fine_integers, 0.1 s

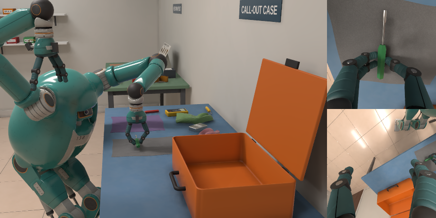R 306 -426 1180, 0 0 -100, 0 100 0, 126, tips 0 -75 146, 12 74 147, -12 74 147. L 413 5 832, 1 0 -100, 86 51 0, 14, tips 0 16 145, 12 -15 146, -12 -15 146. Base. Camera 1117 -1382 1419, -37 89 -27, 92 38 -1
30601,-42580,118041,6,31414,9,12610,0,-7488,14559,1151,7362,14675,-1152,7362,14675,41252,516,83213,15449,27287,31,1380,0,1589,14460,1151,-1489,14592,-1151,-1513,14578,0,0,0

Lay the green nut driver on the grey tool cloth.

30603,-42575,118044,6,31414,8,12610,0,-7487,14560,1151,7360,14675,-1152,7360,14675,41160,471,82804,15455,27288,29,0,0,396,13976,1152,-582,14262,-1152,-619,14274,2,-22,1
